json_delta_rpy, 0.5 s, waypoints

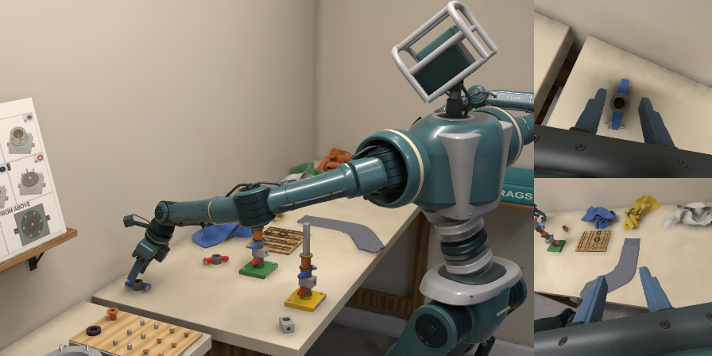R 358 -331 1147, 63 53 -57, 64 -76 -1, 43. L 584 585 867, 43 26 -86, 53 -85 1, 44. Base. Camera -838 1371 1605, 72 -63 -29, -66 -75 0

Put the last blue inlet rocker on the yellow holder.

{"right": {"position": {"x": -0.1, "y": 0.0, "z": 0.0}}, "left": {"position": {"x": 0.0, "y": 2.2, "z": -25.8}, "rotation": {"roll": 0.0, "pitch": 0.0, "yaw": -0.1}, "grip": 0.39}, "base": {"forward": -0.2, "left": 0.1, "turn_left": 0.0}}
